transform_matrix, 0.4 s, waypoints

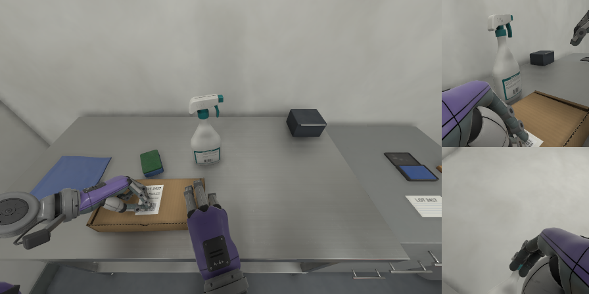R 322 50 161, 81 24 -53, 51 15 85, 50, tips 15 14 124, 24 79 125, 6 80 125, -10 40 65. L 354 202 77, -3 -52 -85, -87 43 -23, 0, tips 15 -42 124, 24 -50 125, 6 -49 124, -10 -41 61. Base. Head 0 47. Camera 171 0 498, 68 0 -73, 0 -100 0
right matrix: -0.286 0.509 0.811 0.322 0.958 0.153 0.242 0.050 -0.001 0.847 -0.532 0.161; gripper: 0.050; thumb: 0.015 0.014 0.124; index: 0.024 0.079 0.125; middle: 0.006 0.080 0.125; ring: -0.010 0.040 0.065
left matrix: -0.491 -0.871 -0.035 0.354 -0.734 0.435 -0.521 0.202 0.469 -0.230 -0.853 0.077; gripper: 0.000; thumb: 0.015 -0.042 0.124; index: 0.024 -0.050 0.125; middle: 0.006 -0.049 0.124; ring: -0.010 -0.041 0.061
base: 0.000 0.000 0.000
head: 0.001 0.819

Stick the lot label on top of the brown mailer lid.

right matrix: -0.283 0.510 0.813 0.322 0.959 0.152 0.239 0.050 -0.002 0.847 -0.532 0.161; gripper: 0.051
left matrix: -0.489 -0.871 -0.036 0.353 -0.735 0.434 -0.520 0.223 0.469 -0.228 -0.853 0.108; thumb: 0.015 -0.044 0.123; index: 0.023 -0.049 0.125; middle: 0.006 -0.048 0.124; ring: -0.010 -0.041 0.060
